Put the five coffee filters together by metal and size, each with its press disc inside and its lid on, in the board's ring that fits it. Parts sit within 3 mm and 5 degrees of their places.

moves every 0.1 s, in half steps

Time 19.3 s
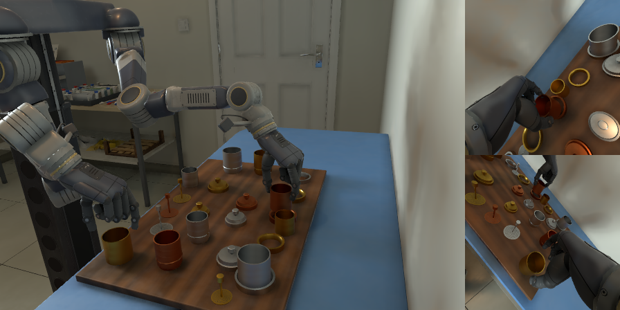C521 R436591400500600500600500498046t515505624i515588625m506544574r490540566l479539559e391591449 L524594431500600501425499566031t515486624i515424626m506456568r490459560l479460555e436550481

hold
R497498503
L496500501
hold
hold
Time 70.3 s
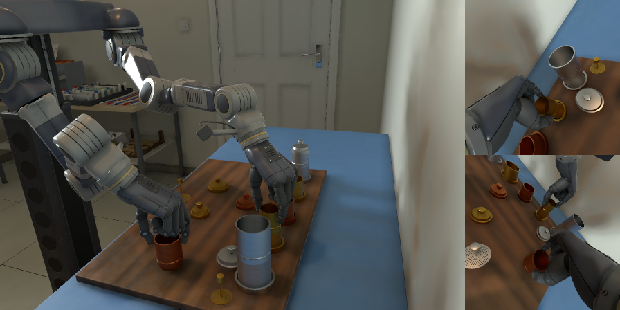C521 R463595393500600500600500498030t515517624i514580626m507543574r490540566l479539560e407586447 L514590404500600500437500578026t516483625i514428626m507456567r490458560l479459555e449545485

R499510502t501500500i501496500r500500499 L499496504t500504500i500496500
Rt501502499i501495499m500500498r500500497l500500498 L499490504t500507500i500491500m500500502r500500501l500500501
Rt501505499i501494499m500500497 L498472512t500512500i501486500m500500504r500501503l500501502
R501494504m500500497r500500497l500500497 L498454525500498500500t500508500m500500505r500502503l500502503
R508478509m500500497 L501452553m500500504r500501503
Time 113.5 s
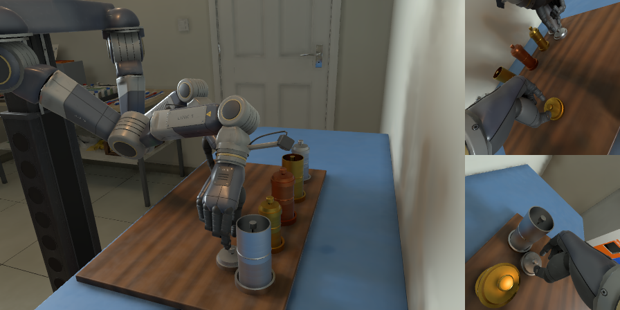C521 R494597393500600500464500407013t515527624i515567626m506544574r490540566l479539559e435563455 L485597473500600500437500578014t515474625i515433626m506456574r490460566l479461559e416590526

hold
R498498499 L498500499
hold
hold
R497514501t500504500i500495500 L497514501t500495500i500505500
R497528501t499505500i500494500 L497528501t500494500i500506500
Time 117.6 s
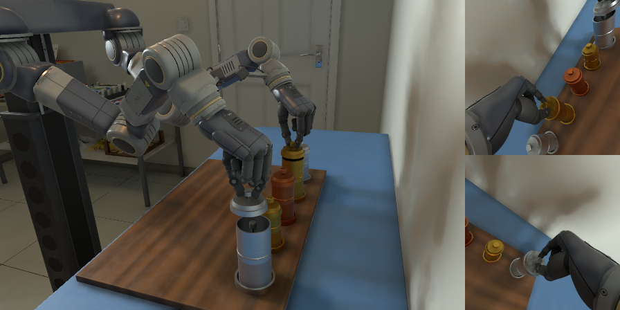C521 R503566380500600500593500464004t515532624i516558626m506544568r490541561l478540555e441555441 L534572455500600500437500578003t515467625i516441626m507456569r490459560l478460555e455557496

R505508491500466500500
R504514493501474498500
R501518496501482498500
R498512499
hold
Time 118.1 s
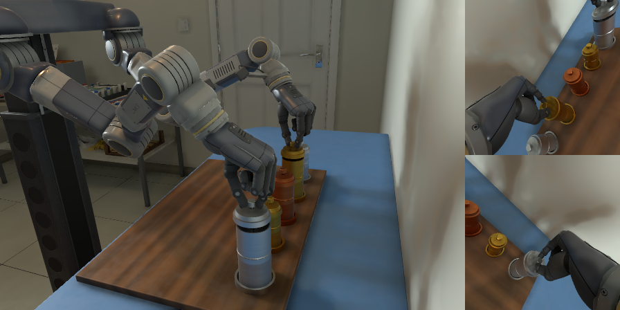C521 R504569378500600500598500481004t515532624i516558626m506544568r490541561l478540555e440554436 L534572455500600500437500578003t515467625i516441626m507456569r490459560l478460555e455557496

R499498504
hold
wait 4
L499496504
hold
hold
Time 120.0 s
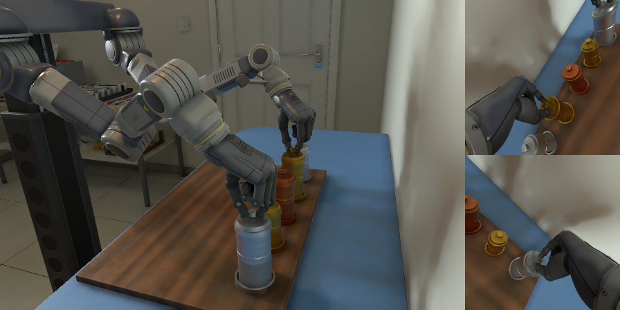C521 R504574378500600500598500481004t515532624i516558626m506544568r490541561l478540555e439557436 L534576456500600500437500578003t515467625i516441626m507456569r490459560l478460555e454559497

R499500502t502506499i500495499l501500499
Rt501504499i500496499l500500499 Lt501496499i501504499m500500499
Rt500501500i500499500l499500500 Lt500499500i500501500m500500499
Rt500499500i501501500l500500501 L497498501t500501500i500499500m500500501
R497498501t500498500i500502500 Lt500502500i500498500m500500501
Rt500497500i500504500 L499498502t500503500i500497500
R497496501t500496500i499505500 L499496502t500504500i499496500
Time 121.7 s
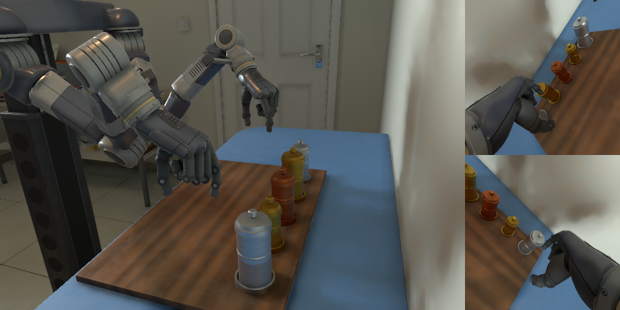C521 R479564381500600499598500481043t515507625i515587625m506544574r490541565l479539560e436561438 L514564471501600500437501578043t515493624i515414625m507456574r490459565l479461559e445567498

L489498507
hold
hold
hold
hold
hold
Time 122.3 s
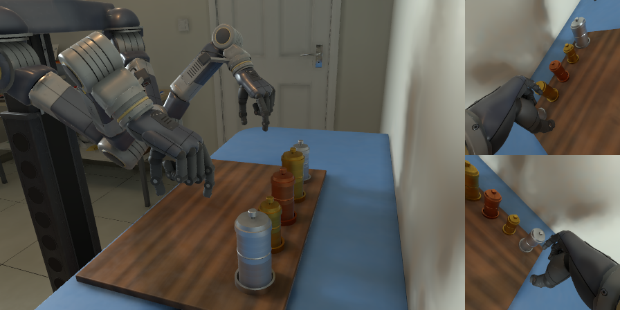C521 R476564381500600500598500481043t515507625i515587625m506544574r490540566l479539560e436562438 L511564473500600500437500578043t515493624i515414625m507456574r490460566l479461559e445567498

R499498504
hold
hold
hold
R497498501
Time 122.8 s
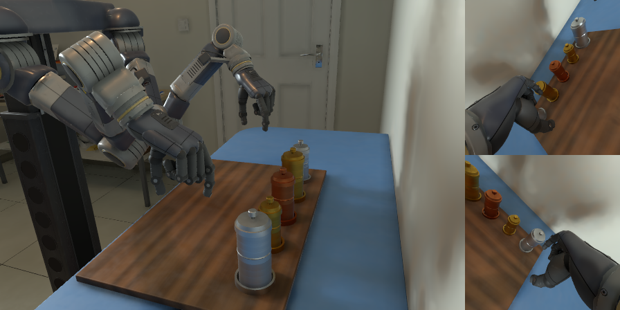C521 R476564381500600500598500481043t515507625i515587625m506544574r490540566l479539560e436562438 L511564473500600500437500578043t515493624i515414625m507456574r490460566l479461559e445567498

hold
hold
hold
hold
hold
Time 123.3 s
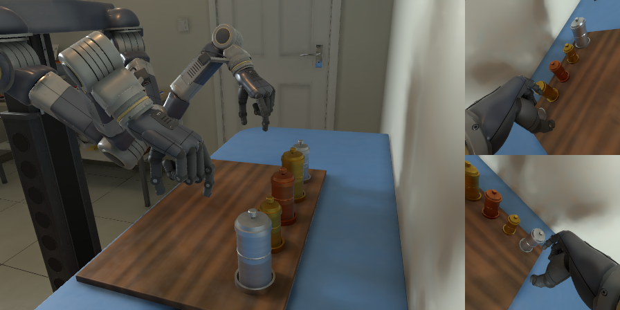C521 R476564381500600500598500481043t515507625i515587625m506544574r490540566l479539560e436562438 L511564473500600500437500578043t515493624i515414625m507456574r490460566l479461559e445567498

done
